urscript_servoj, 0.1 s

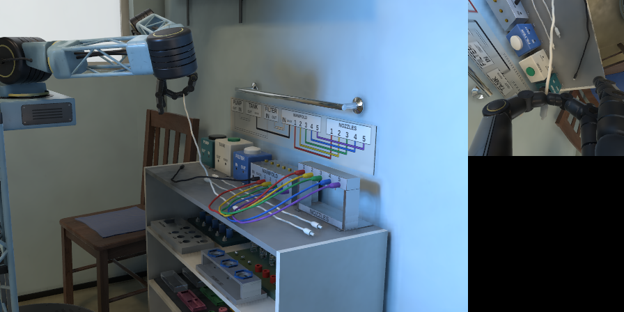R joints 60 88 106 139 73 -94 111, 602 29 298, 51 -1 -86, -72 55 -43, 0, tips 0 -9 157, 30 97 176, 0 8 159, -30 94 176. Torso joints 549. Camera -270 -1702 491, 52 83 -21, 85 -53 0
servoj([1.0407, 1.5389, 1.8473, 2.4287, 1.2773, -1.6360, 1.9395])
rq_move(255)
set_thumb([0.000, -0.009, 0.157])
set_index([0.030, 0.097, 0.176])
set_middle([0.000, 0.008, 0.159])
set_ring([-0.030, 0.094, 0.176])
set_torso([0.549])

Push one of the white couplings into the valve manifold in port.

servoj([1.0146, 1.4962, 1.9358, 2.4552, 1.2246, -1.6544, 2.1122])
set_thumb([0.000, 0.007, 0.146])
set_index([0.030, 0.096, 0.176])
set_middle([0.000, -0.019, 0.139])
set_ring([-0.030, 0.094, 0.177])
set_torso([0.540])
